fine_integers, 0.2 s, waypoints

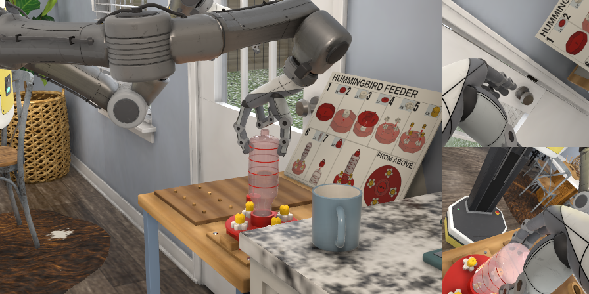R 618 -353 196, 0 0 -100, -76 65 1, 50, tips 13 15 134, 26 82 135, 7 82 135, -11 47 60. L 698 212 312, 18 27 -95, -98 3 -18, 104, tips 9 10 133, 25 -112 135, 6 -113 135, -11 -113 131. Base. Camera 280 -1519 508, 21 95 -25, 98 -22 -1
61752,-35295,19564,13059,-28551,-85,5026,1279,1539,13419,2624,8158,13536,706,8212,13532,-1086,4703,6007,69814,21213,31242,-19841,20008,858,10370,877,991,13309,2491,-11246,13485,647,-11255,13531,-1138,-11321,13130,0,0,0

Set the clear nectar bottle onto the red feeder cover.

61682,-35361,19048,13052,-28557,-83,3541,1380,3431,13192,2488,7147,13365,687,7297,13325,-1085,4710,6008,69821,21225,31227,-19842,20011,869,10370,877,989,13310,2492,-11246,13485,647,-11254,13532,-1139,-11321,13130,2,6,3
